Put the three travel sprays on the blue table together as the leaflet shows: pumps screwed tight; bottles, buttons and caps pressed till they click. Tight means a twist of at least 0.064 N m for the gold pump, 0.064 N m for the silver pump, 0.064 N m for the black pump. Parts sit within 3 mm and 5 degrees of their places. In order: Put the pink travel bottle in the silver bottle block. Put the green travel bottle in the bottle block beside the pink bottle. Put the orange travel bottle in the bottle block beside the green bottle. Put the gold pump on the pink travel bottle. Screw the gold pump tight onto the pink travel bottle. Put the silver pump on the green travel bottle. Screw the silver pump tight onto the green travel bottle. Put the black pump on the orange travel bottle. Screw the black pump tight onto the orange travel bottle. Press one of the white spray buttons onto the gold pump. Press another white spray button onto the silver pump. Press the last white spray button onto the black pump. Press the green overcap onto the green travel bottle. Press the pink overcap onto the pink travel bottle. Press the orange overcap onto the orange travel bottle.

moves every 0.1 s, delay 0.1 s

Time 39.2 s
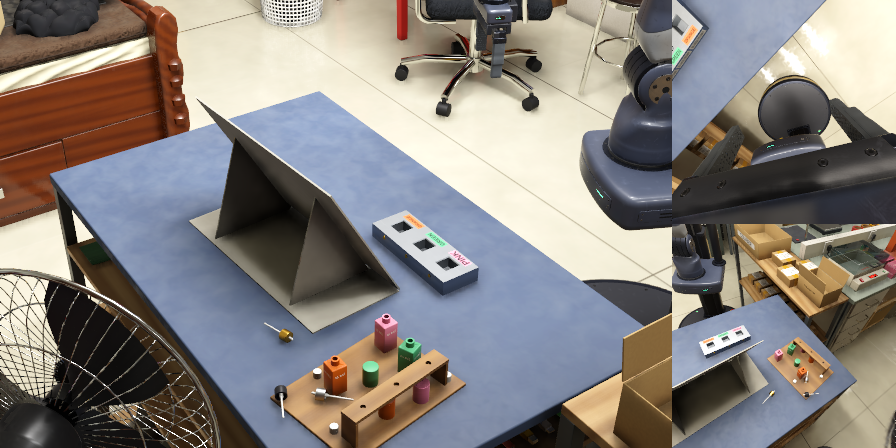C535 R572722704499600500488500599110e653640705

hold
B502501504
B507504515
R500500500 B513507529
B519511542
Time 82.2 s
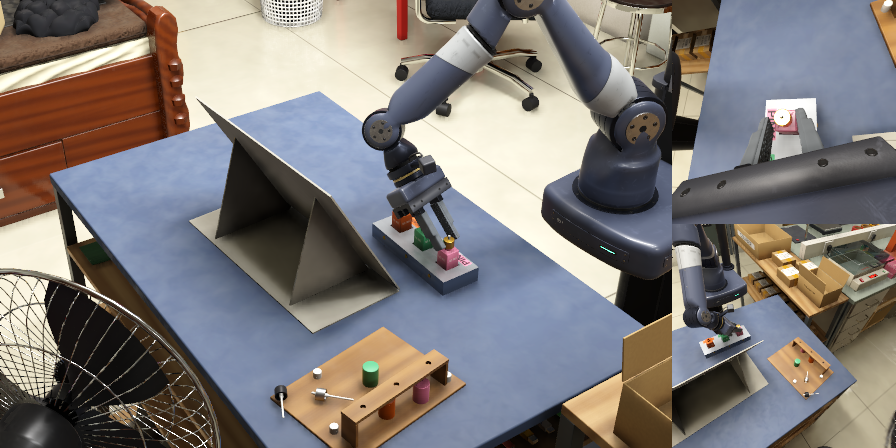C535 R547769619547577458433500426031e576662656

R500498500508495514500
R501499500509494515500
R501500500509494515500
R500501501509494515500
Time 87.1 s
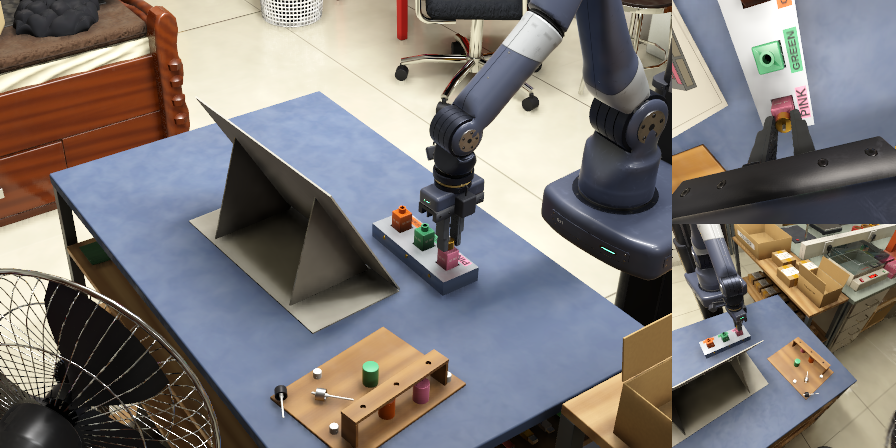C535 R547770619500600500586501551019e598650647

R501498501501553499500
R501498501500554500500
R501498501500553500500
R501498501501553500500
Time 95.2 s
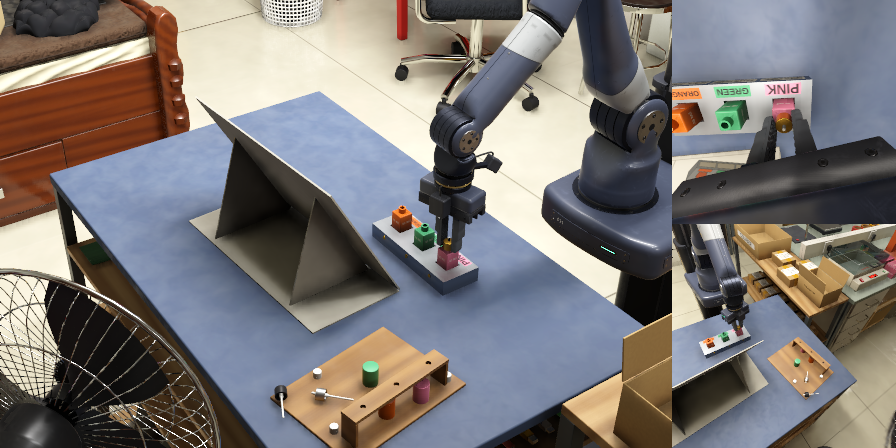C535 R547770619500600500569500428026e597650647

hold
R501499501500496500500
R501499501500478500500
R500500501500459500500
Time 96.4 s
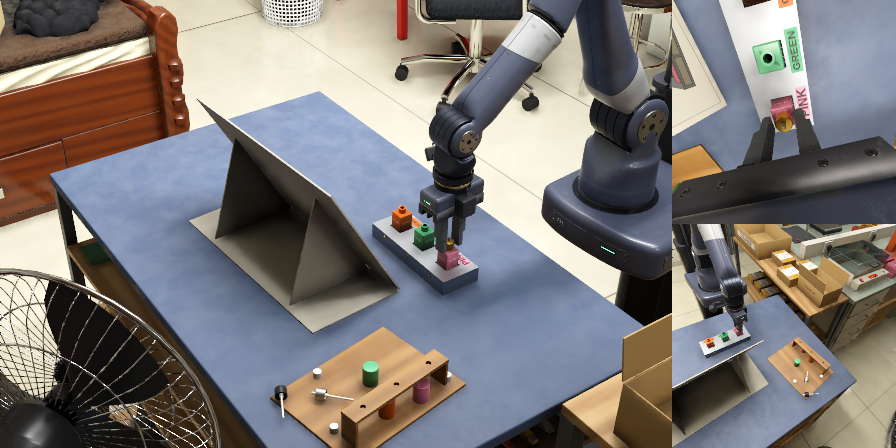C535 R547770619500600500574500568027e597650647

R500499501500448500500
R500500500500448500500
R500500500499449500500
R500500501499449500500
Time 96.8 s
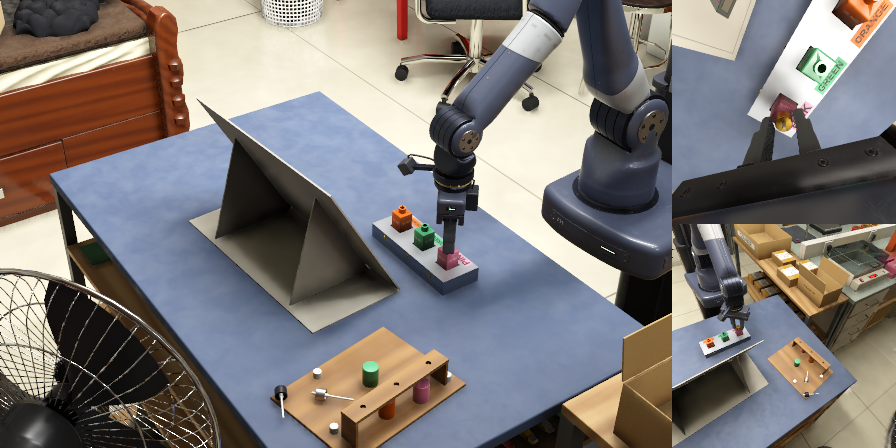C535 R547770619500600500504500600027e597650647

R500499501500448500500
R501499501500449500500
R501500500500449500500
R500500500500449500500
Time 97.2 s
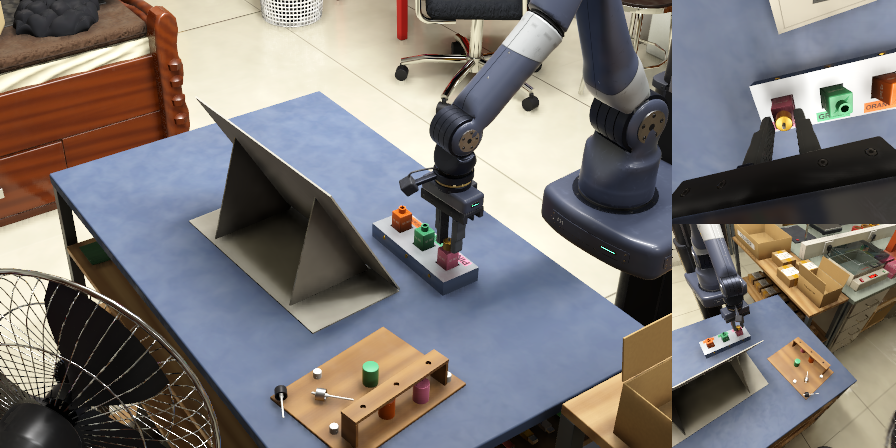C535 R547770619500600500433500574027e598650647

R500500500500449500500
R500499501500449500500
R500499501500449500500
R500500501499449500500
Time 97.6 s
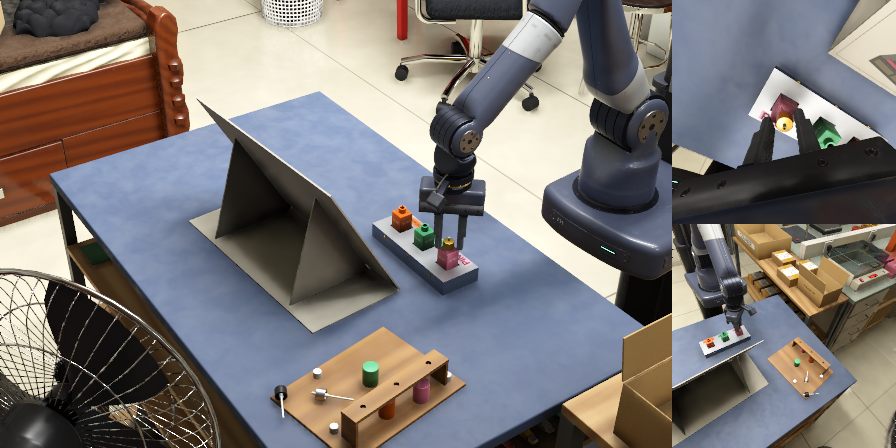C535 R547770619500600500400500505027e597650647

R500500501499449499500
R501500501500449500500
R500499500500448500500
R500499500500448500500
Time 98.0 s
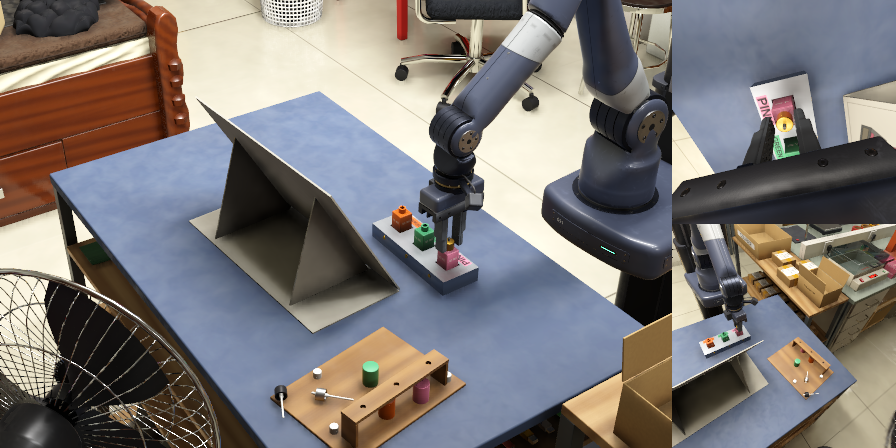C535 R547770619500600500425500434027e597650647

R500500500499448500500
R501500501499449500500
R500499501500450500500
R500499501500453500500
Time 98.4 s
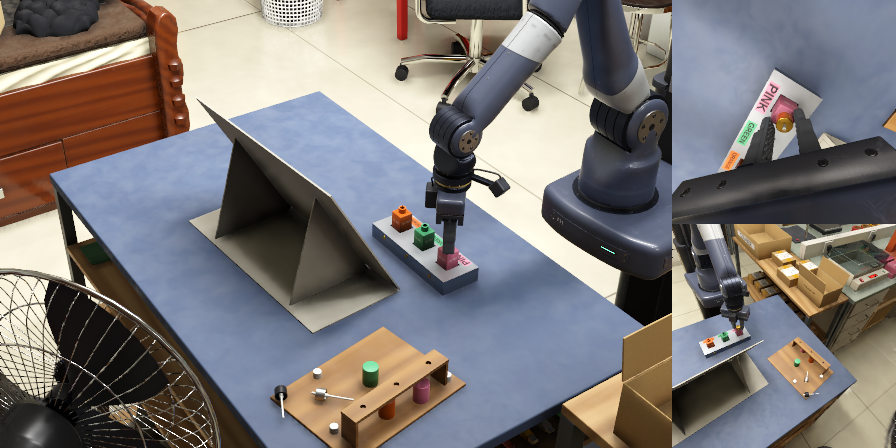C535 R547770619500600500494500400027e597650647

R500500500499470500500
hold
R501499501500499500500
R501499501
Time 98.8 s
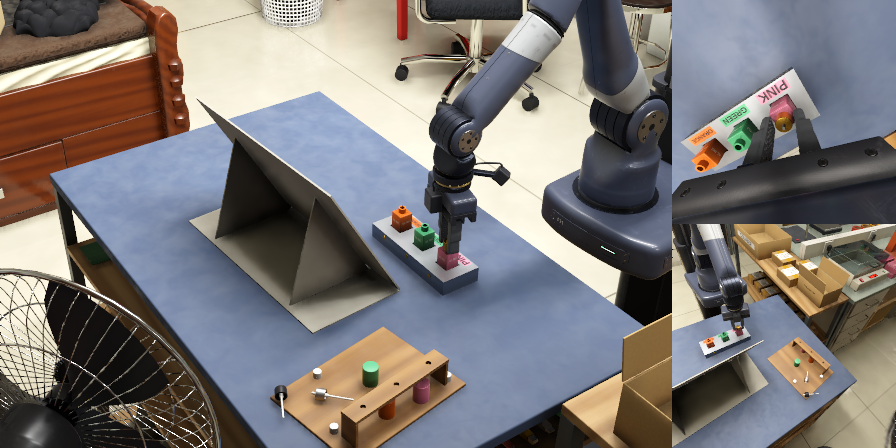C535 R547770619500600500530500405027e597650647

hold
R500501500
R500501500500500500473
hold
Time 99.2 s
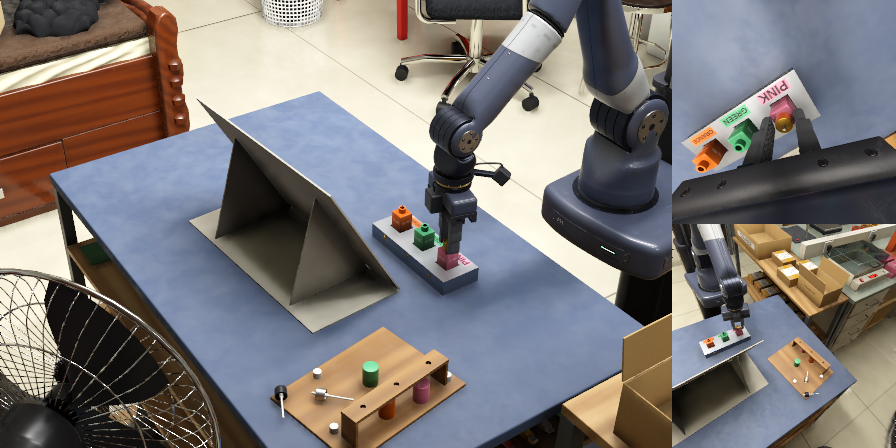C535 R547770619500600500530500404027e597650647

hold
hold
R501500501500503500500
R501500501500522500500
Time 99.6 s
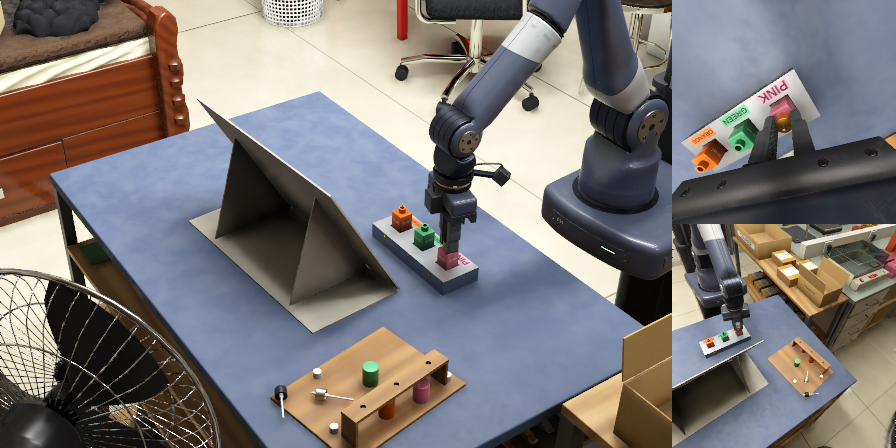C535 R547770619500600500529500404019e597650647

R501500501500541500500
R501500501501550500500
R500500501501551500500
R501500501501551500500
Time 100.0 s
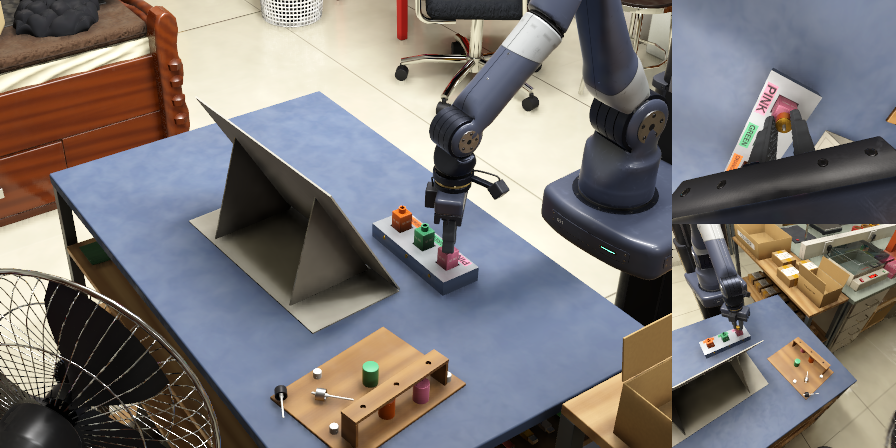C535 R547770619500600500469500405019e597650647

R501500501501551500500
R501500501501551500500
R501500501501552499500
R501499501501551499500
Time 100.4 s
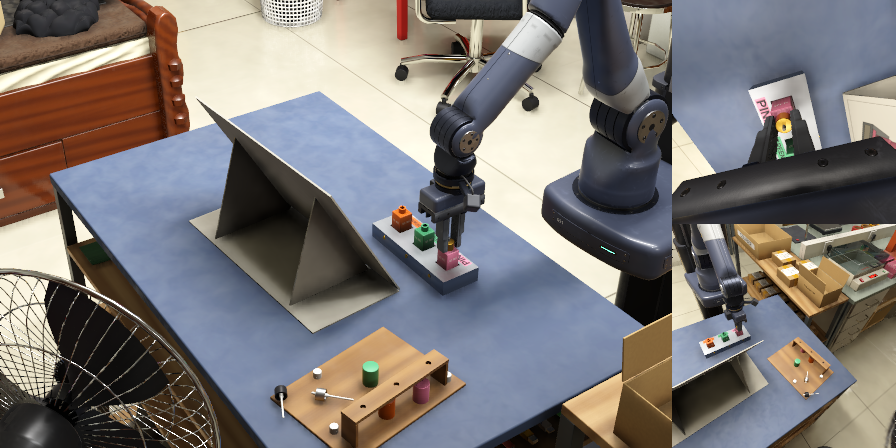C535 R547770619500600500411499454019e597650647

R501499501501551500500
R501499501501551500500
R501499501500551499500
R501499501500551499500
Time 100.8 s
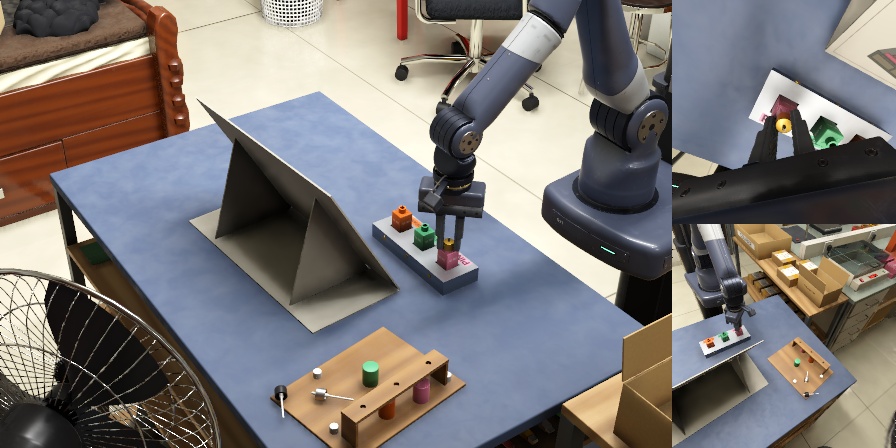C535 R547770619500600500405500530019e597650647

R501499501501551500500
R502499501501551500500
R502499501500551500500
R502499501500552500500
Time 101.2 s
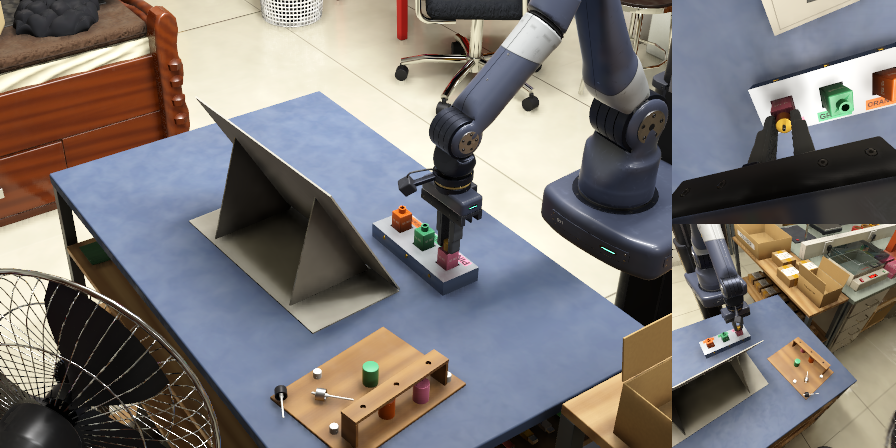C535 R547770619500600500453500588019e597650647

R502499501500551499500
R502499501500551499500
R502499501501551500500
R502499501501551500500
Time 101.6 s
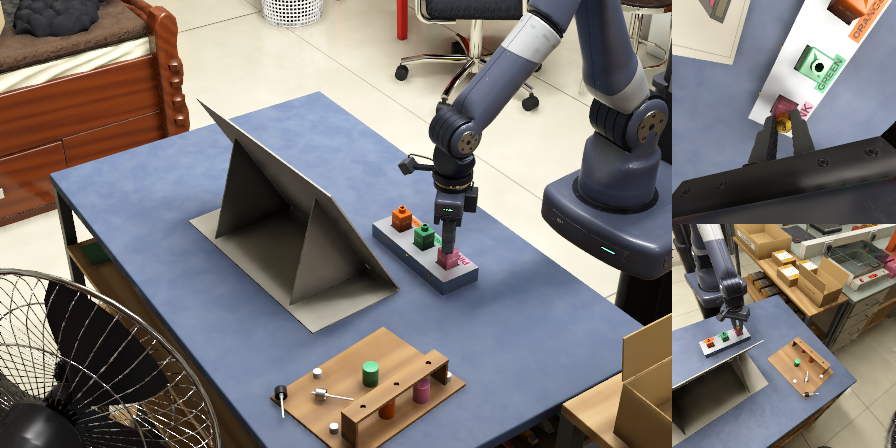C535 R547770619500600500529500596019e597650647

R502499501500551500500
R502499501500551499500
R502499500500551499500
R501499500501552500500
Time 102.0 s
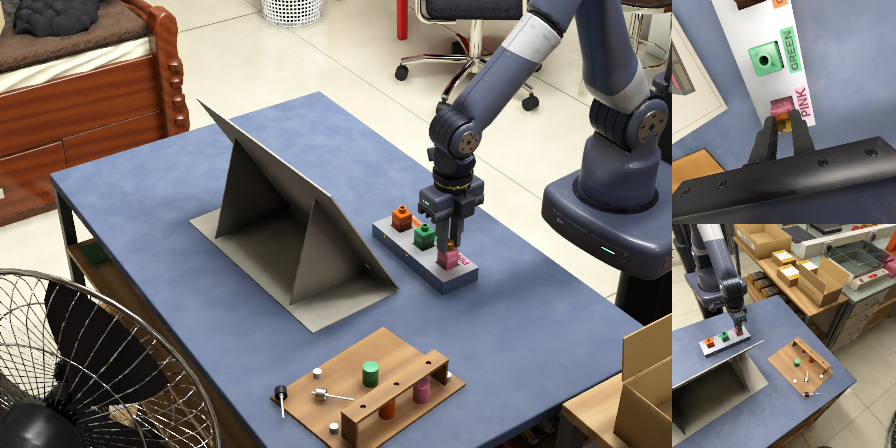C535 R547770619500600500588500548019e597650647

R501499501501552500500
R501499501500552500500
R501499501500552500500
R501499501500551500500
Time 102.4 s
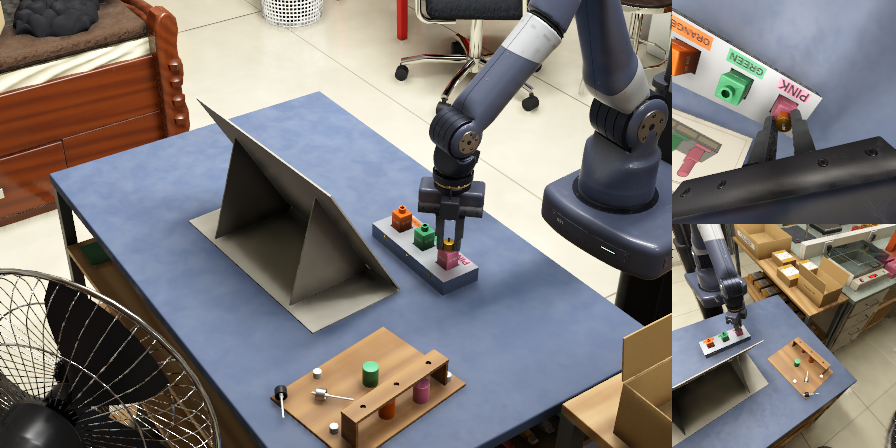C535 R547770619500600500596500472020e597650647

R501499501500549500514
R501499500500531500500
hold
hold
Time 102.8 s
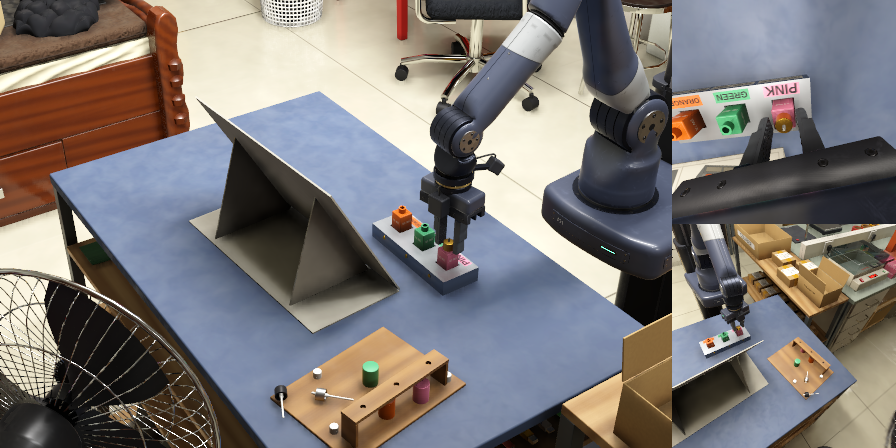C535 R547770619500600500567500425034e597650647

R500500501500500500500
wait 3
R500499500500479500500
R500499500500457500500
R500499501500450500500
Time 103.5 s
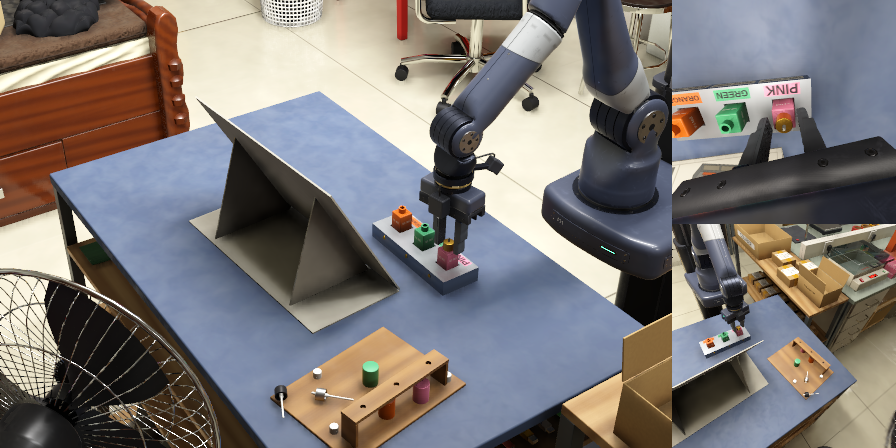C535 R547770619500600500575500434034e597650647

R501500501500450500500
R501500501499450499500
R500497500499454499503
R498484497500471500500
